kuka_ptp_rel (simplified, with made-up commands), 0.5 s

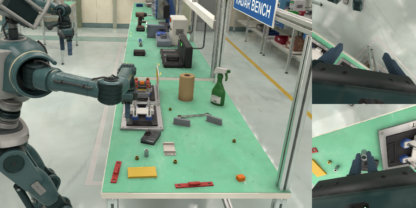R joints 86 56 -91 110 -93 87 -94, 431 -245 968, 0 0 -100, 53 85 0, 16. L joints -15 127 37 123 -51 84 -132, 328 256 1162, 0 0 -100, 0 100 0, 110. Torso joints 430. Base. Camera -235 -1491 1619, 51 77 -39, 84 -54 3

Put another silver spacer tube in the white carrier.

R: PTP_REL {A1 1.38, A2 -20.80, A3 1.68, A4 -21.36, A5 1.28, A6 2.43, A7 -0.66}
R: GRIP(0.0)
